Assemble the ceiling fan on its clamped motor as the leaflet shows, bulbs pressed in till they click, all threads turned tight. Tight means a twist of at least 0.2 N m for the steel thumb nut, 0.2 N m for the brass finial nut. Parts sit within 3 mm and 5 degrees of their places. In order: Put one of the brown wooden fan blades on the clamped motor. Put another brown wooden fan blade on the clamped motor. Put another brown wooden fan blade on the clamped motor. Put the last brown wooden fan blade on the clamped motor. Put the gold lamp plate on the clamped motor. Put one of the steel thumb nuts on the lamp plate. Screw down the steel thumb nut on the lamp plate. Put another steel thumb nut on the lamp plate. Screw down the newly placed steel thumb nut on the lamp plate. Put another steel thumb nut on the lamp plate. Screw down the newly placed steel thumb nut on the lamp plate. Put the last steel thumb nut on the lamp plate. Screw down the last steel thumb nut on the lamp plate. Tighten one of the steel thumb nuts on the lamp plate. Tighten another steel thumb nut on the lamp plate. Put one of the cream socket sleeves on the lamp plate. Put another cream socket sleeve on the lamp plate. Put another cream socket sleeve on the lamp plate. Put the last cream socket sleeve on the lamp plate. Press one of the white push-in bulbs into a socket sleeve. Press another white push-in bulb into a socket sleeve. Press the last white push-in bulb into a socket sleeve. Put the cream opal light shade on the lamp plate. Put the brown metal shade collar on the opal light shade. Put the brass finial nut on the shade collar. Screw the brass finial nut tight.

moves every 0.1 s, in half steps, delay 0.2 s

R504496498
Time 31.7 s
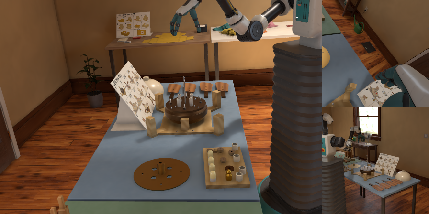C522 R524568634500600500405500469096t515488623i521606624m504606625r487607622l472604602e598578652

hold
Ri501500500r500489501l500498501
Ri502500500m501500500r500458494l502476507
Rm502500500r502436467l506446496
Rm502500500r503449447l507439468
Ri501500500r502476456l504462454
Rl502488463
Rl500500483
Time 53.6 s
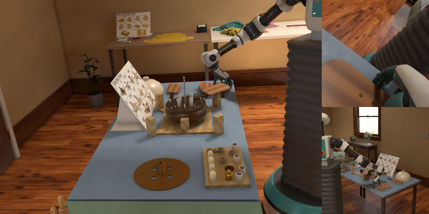C522 R580687767489599501599511489073t515502624i524591626m507589625r490540566l479539559e630599766

R501496499t501527498i499484500m499487499r500500497
R501488499t502527498r500500497l501501497
R500478500
R500470500m500488499r500500497l500500498
R500472497l500500498
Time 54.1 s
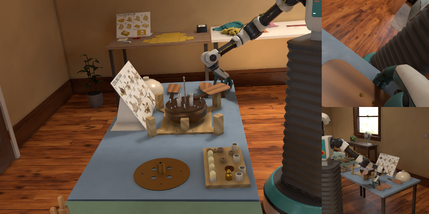C522 R580686767489599501599511489070t515504624i524589625m506589625r490540562l479539556e631599767

R503480497r500501497l500500498
hold
hold
R500496497r499501498l500501499
hold
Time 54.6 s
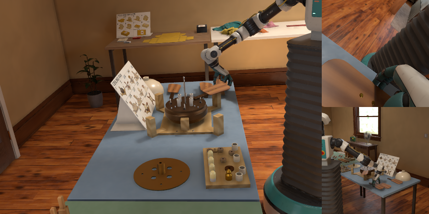C522 R580682767489599501599511489070t515504624i524589625m506588625r490541558l479540553e631594771

hold
hold
R498466490501506499500r500502499l500501499
R494436478503514497500
R485414452506528497500
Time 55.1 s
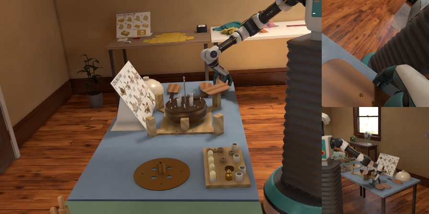C522 R580682767489599501599511488070t515504624i524589625m506588625r490542556l478541551e630594771

R481410427507544496500
R475412407507554493500
R470416395505560491500
R470426386504564493500
R470432383504566493500
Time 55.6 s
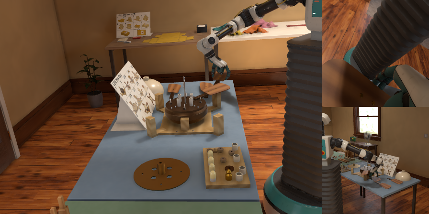C522 R575661751495599509590509456070t515504624i524589625m506588625r490543556l478542551e624581776

R474442382501564496500
R474448376501562499500
R477458376503560503500
R478464372502560504500
R478472369503560506500
